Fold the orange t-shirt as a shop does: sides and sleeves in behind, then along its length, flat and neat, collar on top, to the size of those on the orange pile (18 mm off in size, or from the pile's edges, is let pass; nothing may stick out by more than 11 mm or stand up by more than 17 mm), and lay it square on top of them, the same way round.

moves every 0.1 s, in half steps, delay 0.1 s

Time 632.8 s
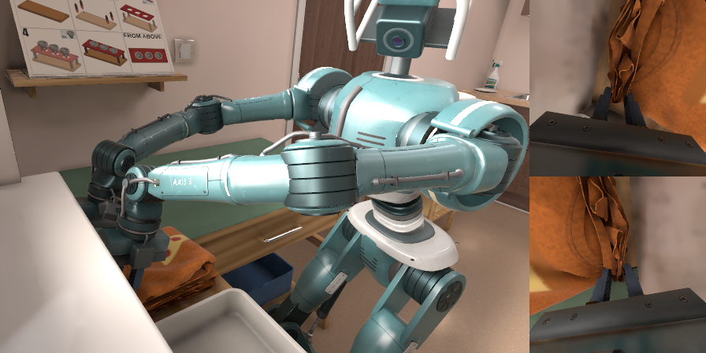C523 R420616394477595479431469435024e465556472 L445617367478595479569531565024e520540345

R493498494498502502500 L493496494
R495498495498500502500 L495498495498500502500
L498498498
hold
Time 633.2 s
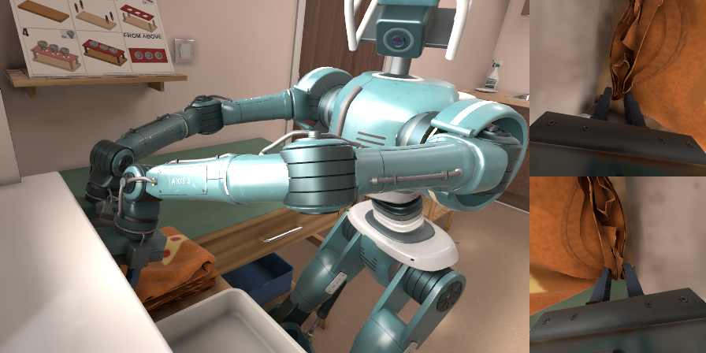C523 R418615393476595478431468436024e466555471 L443616366477595477569533565024e519540345

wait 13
R500500498
hold
hold
hold
hold
hold
hold
hold
R498500500 L498500500500500502500
R498500500498500502500
R498500498497500503500 L498500498497500503500
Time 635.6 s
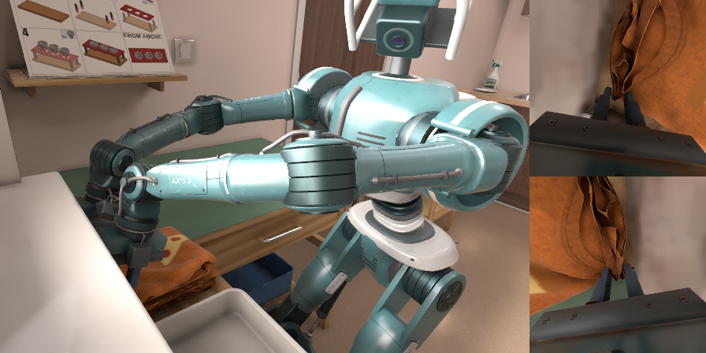C523 R418615393476595478431468435024e466555471 L443616366476594477569533565024e520540345

R497500497497500505500 L497500497495500503500
R495500495495500505500 L495500495495500505500
R493500494495500505500 L495500495494500507500
R493500494494500507500 L495500495494500507500
